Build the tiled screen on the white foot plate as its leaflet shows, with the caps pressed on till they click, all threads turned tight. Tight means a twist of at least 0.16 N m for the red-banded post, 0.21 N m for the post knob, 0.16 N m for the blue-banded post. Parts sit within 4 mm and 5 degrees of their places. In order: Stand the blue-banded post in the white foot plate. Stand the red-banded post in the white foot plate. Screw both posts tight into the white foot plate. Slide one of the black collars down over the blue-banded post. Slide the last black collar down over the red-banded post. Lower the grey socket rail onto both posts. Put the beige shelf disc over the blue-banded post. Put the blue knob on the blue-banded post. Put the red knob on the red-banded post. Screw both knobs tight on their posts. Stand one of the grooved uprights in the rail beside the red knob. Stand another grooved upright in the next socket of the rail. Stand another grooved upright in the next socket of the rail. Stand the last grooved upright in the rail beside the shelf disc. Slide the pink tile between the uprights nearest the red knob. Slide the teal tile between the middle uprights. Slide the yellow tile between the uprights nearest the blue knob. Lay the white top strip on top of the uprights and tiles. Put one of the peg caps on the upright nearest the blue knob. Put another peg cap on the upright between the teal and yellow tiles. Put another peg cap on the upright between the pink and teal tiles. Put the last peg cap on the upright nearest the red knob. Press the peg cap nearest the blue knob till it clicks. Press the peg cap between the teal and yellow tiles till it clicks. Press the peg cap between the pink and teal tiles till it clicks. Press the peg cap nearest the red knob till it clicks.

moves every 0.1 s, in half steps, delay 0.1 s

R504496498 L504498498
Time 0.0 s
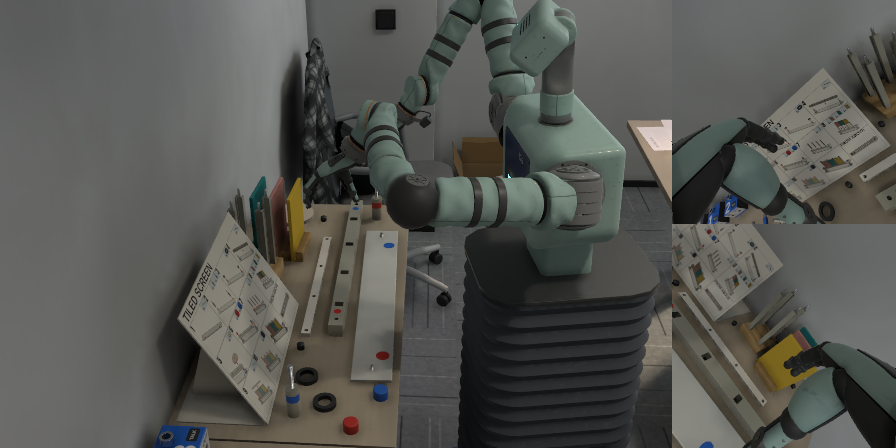C529 R522710705501600500400501494081t513490603i518589604m503590605e588608724 L490689616500600500600500506081t513510603i518411604m503410605e527653544

B500504503
L502496497 B499515512
R501496494 B498528523
B497540532
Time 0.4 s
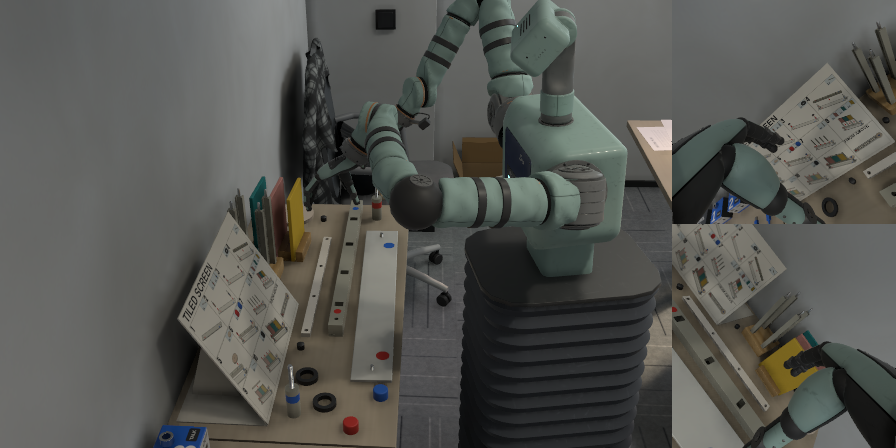C529 R520710701501600499400501491081t513490603i518589604m503590605e587608720 L491689611500600499600500509081t513510603i518411604m503410605e529653539

B496550540
B495556545
B495558546
B495557545
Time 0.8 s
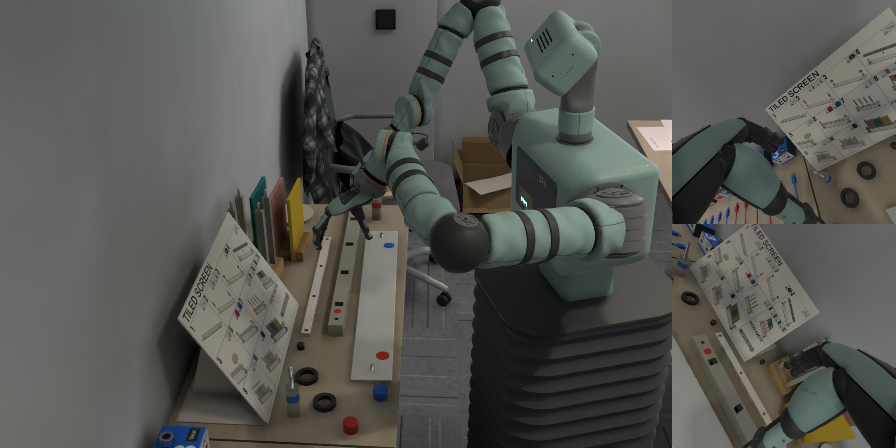C529 R515709663501600500402501478081t513490603i518589604m503590605e578608696 L497689570500600500598500521081t513510603i518411604m503410605e543653509

B495551541
B496542534
B498530525
L498498511 B499517514
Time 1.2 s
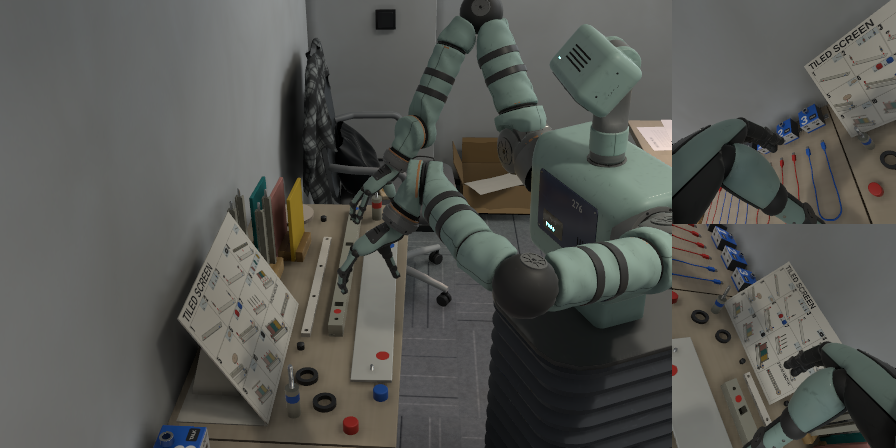C529 R515709631501600501405501467081t513490603i518589604m503590605e573608670 L508689537500600501595500532081t513510603i518411604m503410605e561653480

hold
hold
hold
hold
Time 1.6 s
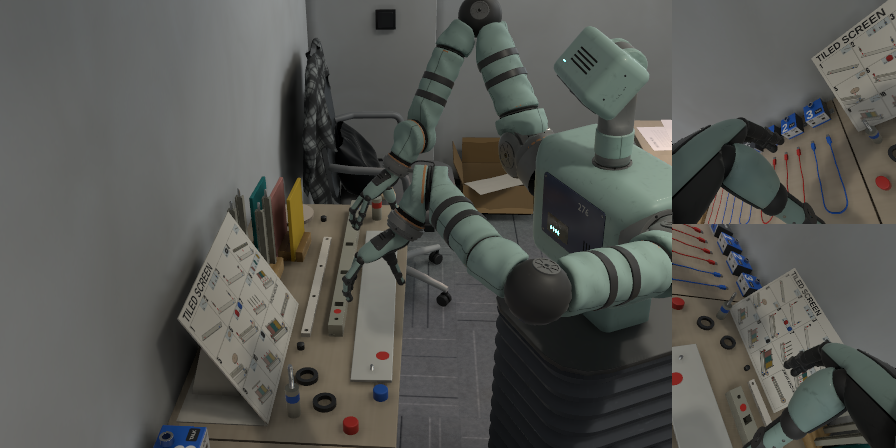C529 R514710629501600500406501466081t513490603i518589604m503590605e572608665 L509689535500600500594500534081t513510603i518411604m503410605e564653476

hold
hold
R503494495
R492494505498504503500
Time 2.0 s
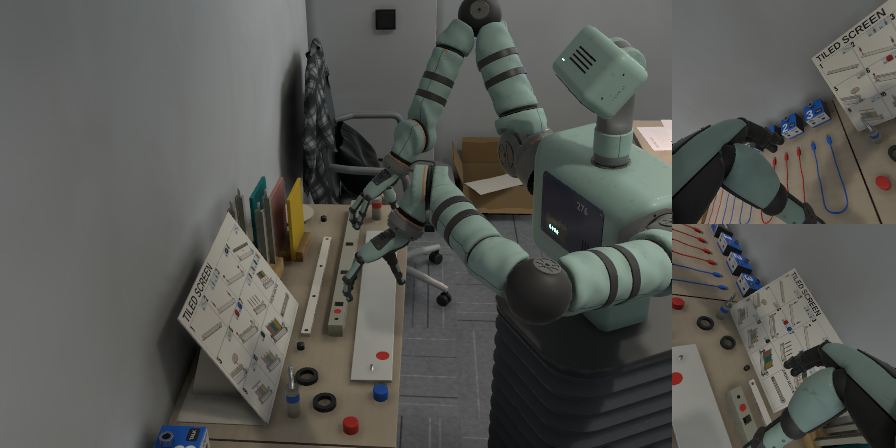C529 R515709628501600500406501466081t513490603i518589604m503590605e572608665 L509689534500600500594500534081t513510603i518411604m503410605e565653475

R475490513493508507500
R458484519488514512500
R443480524485518517500e500544557
R433482529481524519500e498564572
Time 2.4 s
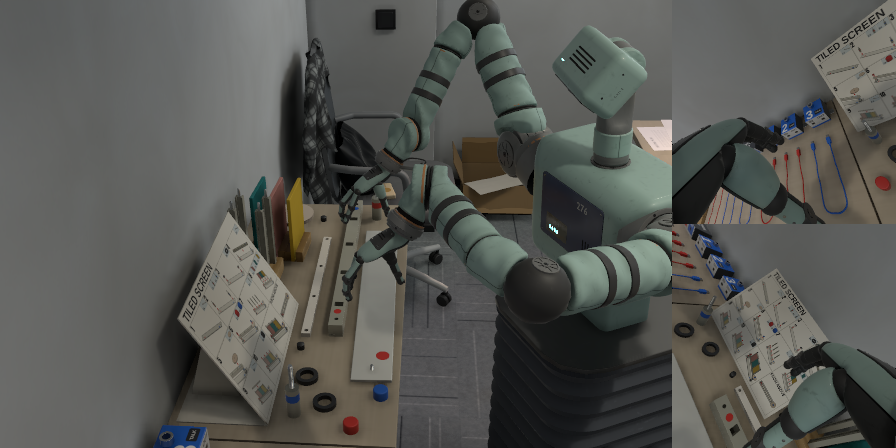C529 R507707631494600494404493474081t513490603i518589604m503590605e573611669 L509689534500600500594500534081t513510603i518411604m503410605e564653475

R426488529478528517500e488580573
R419500528477530514500e476596570
R416516521478530510500e462610561
R415536504477528502500e444622545
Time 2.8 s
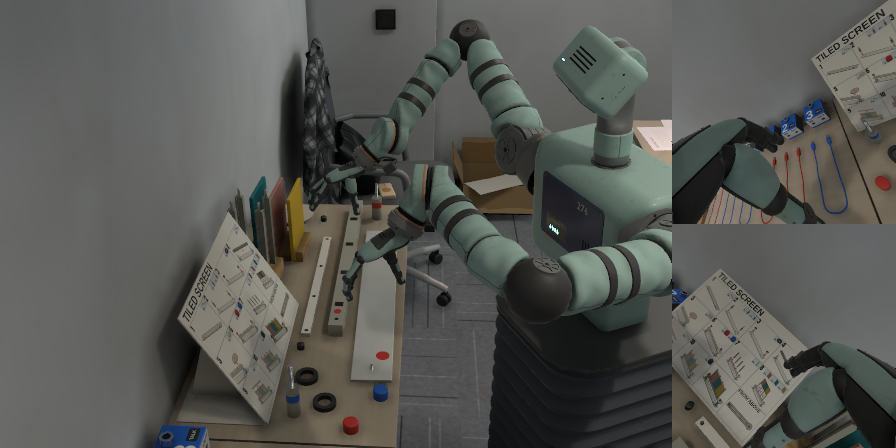C529 R489707637480596480402479497081t513490603i518589604m503590605e570627685 L509689534500600500594500534081t513510603i518411604m503410605e564653475

R418554477479524496500e424626521
R424566444482518491500
R433570407488508485500e395614464
R445570377496500483500e389600436
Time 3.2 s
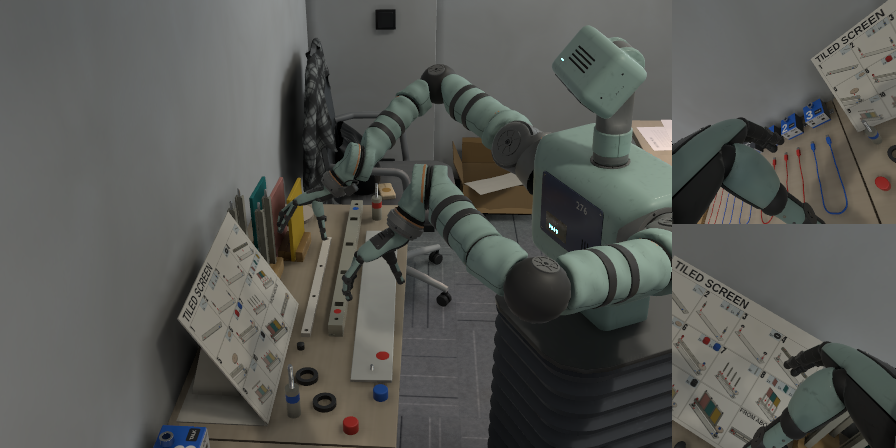C529 R471720630482593468402486515081t513490603i518589604m503590605e555654690 L509689535500600500594500534081t513510603i518411604m503410605e565653475

R458560352503492483500e389582410
R473546338510486483500e396556391
R491532332517480487500e405534376
R504516338521478492500e421514369
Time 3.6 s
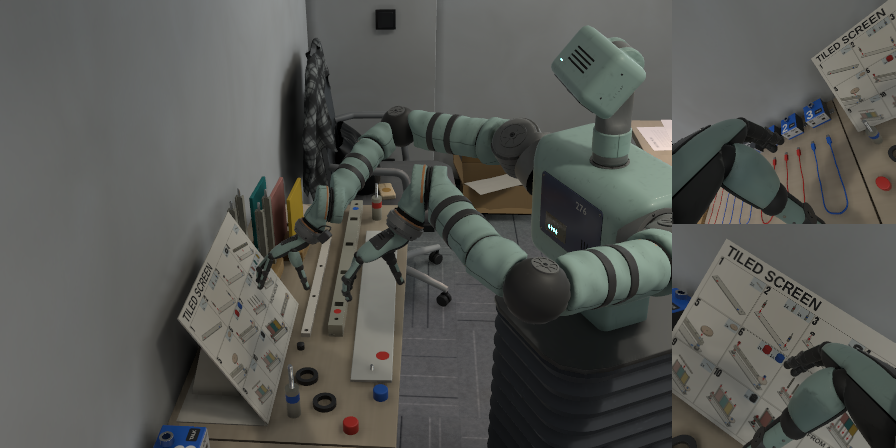C529 R462733597497596472400499507081t513490603i518589604m503590605e531672671 L509689534500600500594500534081t513510603i518411604m503410605e565653475

R510502354523478498500e439498373
R516492371525478501500e455488378
R518488394524482503500e471486395
R517484419518486504500e481484413
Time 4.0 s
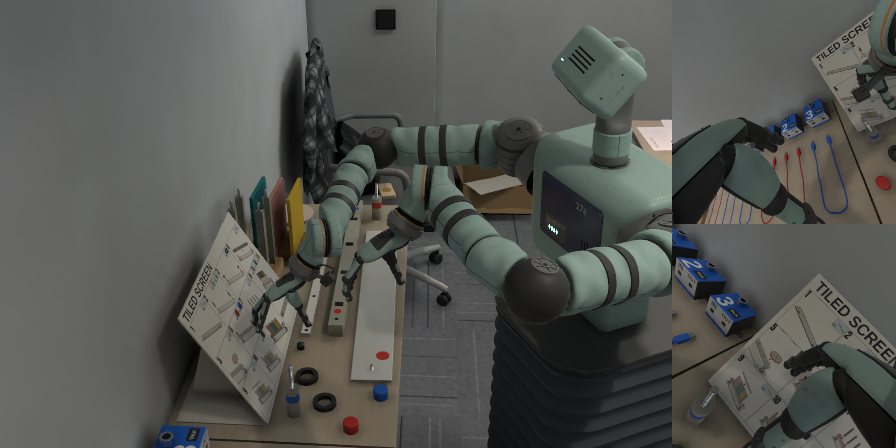C529 R464734567503599490400502491081t513490603i518589604m503590605e517672643 L509689534500600500594500534081t513510603i518411604m503410605e564653475

R515484441516488505500e489486434
R510488464510492504500e496492457
R506492483e500496481
R505494496501500503500
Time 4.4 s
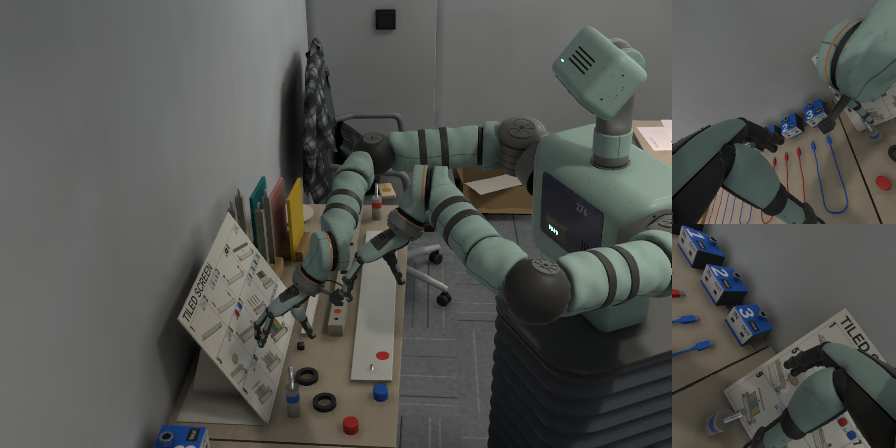C529 R466732556501600500401501483081t513490603i518589604m503590605e514669629 L509689534500600500594500534081t513510603i518411604m503410605e564653475

R504498500
R502498501500500500500
hold
R503510499t500505501i500495501m500494500
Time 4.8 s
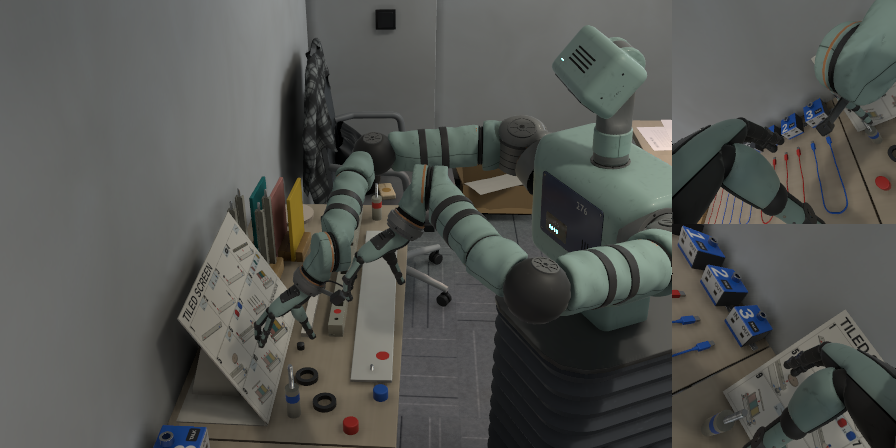C529 R467732556500600500401500483081t513490603i518589604m503590605e514669628 L509689534500600500594500534081t513510603i518411604m503410605e564653475

R503534499t500511501i500489501m500489500
R502548501t500511501i500488501m500488500
R503550502t500512500i500489500m500488500
R503536502t500511500i500490500m500489500
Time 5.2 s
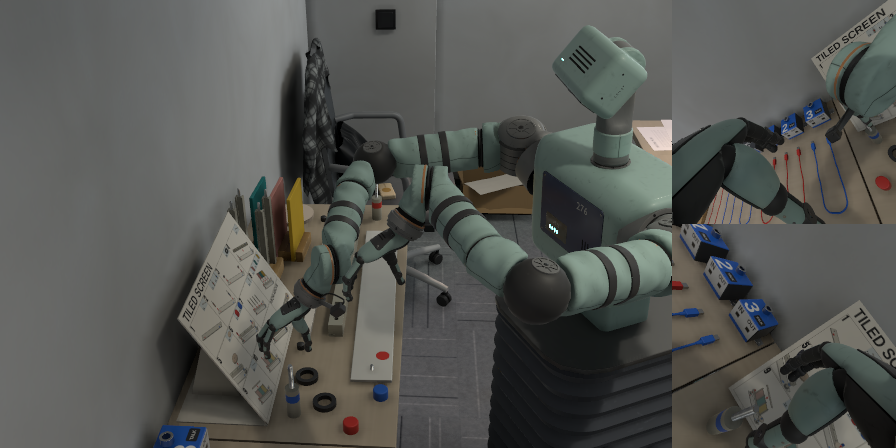C529 R467741555500600500401500483065t513500605i518577606m503578605e514673627 L509689534500600500594500534081t513510603i518411604m503410605e564653475

R502514501t500512500m500496500
Rt500501500i500500499m500499500
Rt500503500i500498500m500498500
Rt501519497i500487499m500492499
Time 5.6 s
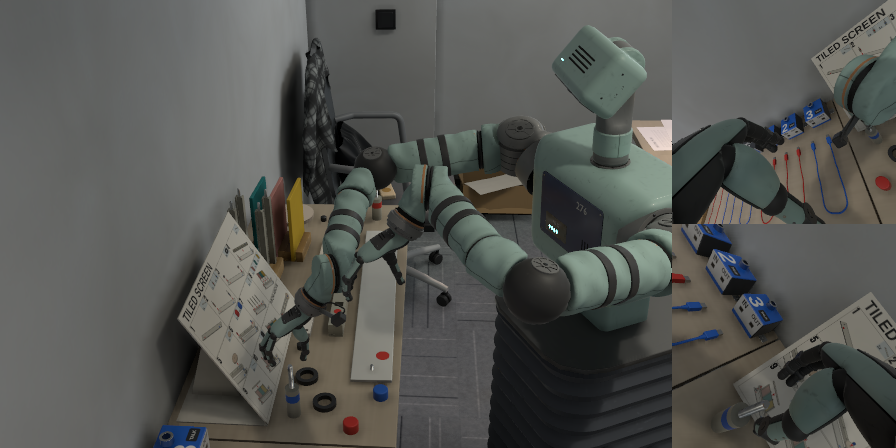C529 R467745556500600500401500483049t513510605i518570605m503572605e515676626 L509689534500600500594500534081t513510603i518411604m503410605e564653475

Rt500501500i500498500m500498500
hold
R504494500m500502500
hold
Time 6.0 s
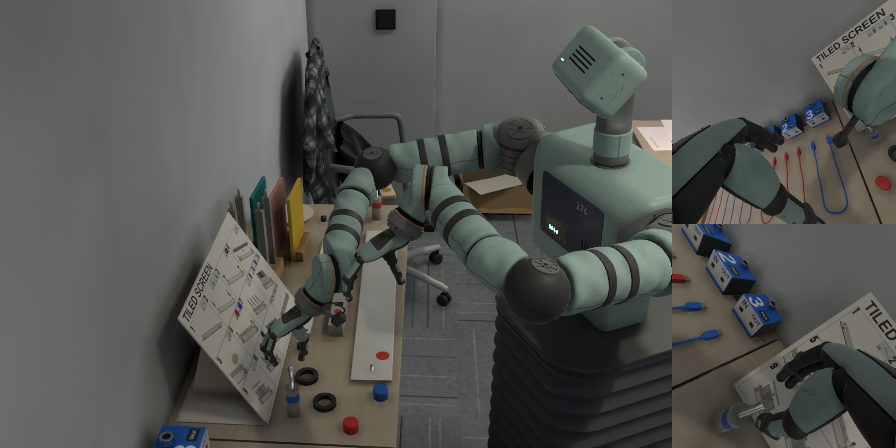C529 R467745556500600500401500483042t513513605i518567605m503569605e515676626 L509689534500600500594500534081t513510603i518411604m503410605e564653475

Rt500498500
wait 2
R502522501
R502550501
R501566498
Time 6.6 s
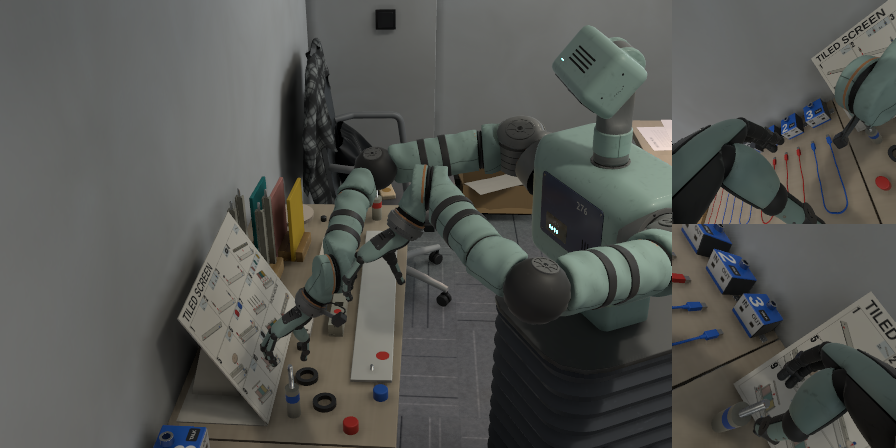C529 R467746556500600500401500484046t513510605i518568605m503569605e515677626 L509689534500600500594500534081t513510603i518411604m503410605e564653475

R502572501
R502560501e507534481
R503540499
R503518499
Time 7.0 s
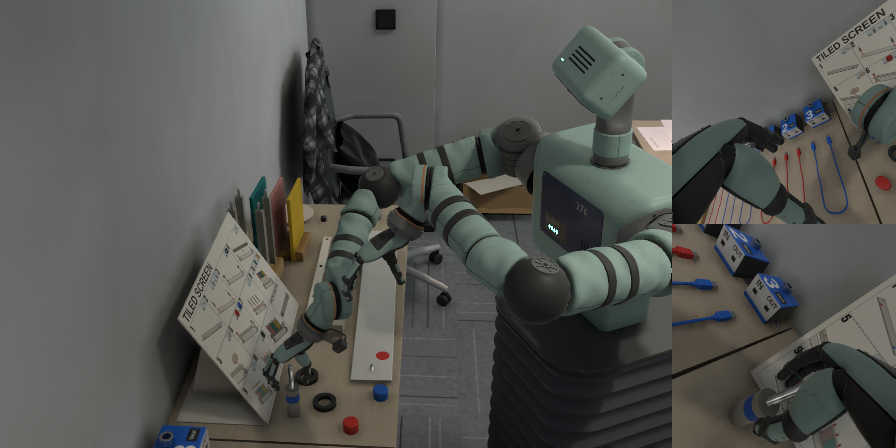C529 R467762556500600500401500483046t513510605i518568605m503569605e517686622 L509689534500600500594500534081t513510603i518411604m503410605e564653475

hold
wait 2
Rt500503500i500497500m500498500
Rt500505500i500495500m500495500
Ri500495500
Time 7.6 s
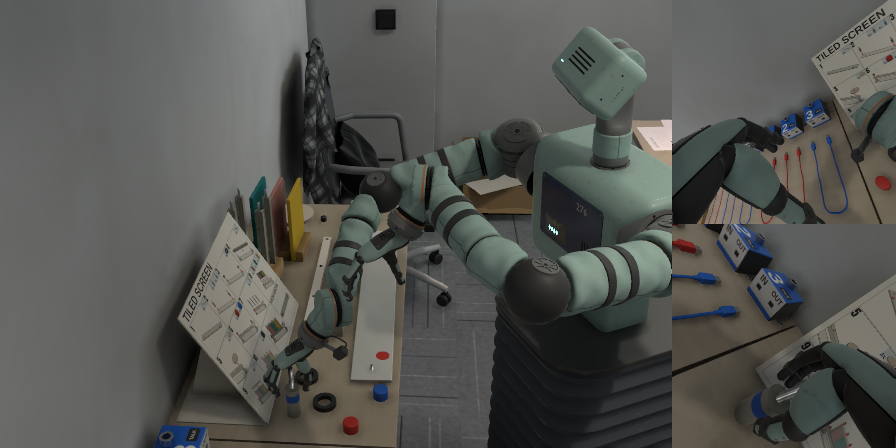C529 R467764556500600500401500483045t513511605i518568605m503568605e517688622 L509689534500600500594500534081t513510603i518411604m503410605e564653475

Rt500505500i500495500m500495500
Rt500504500i500495500m500496500
Rt500504500i500496500m500496500
Rt500505500i500496500m500496500
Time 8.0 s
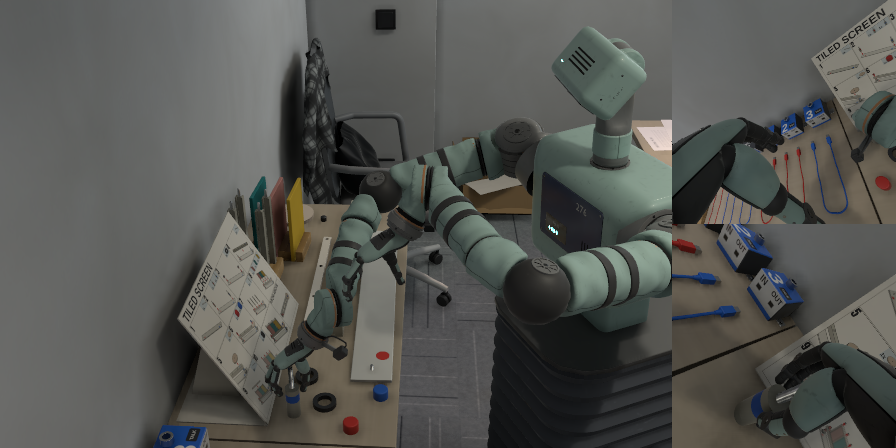C529 R467764556500600500401500483033t513516605i518561605m504562605e517688622 L509689534500600500594500534081t513510603i518411604m503410605e564653475

Rt500505500i500496500m500496500
Rt500505499i500496500m500496500
Rt500500499i500501500m500496500
Rt500499500i500501500m500496500
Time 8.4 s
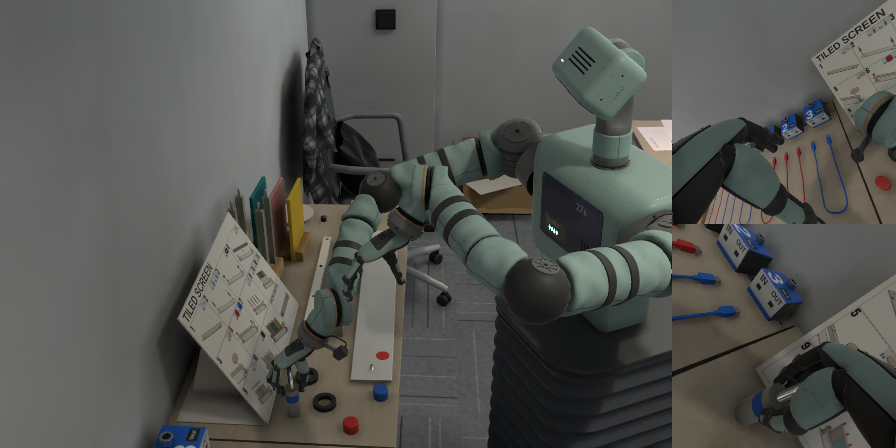C529 R467764556500600500401500483025t513520605i518558605m504558605e517688622 L509689534500600500594500534081t513510603i518411604m503410605e564653475

Rt500508499i500495499m500499500
Rt501517496i500490498m500498499
Rt501514497i500492498m500499499
R504492500t501514496i499492498m500496498
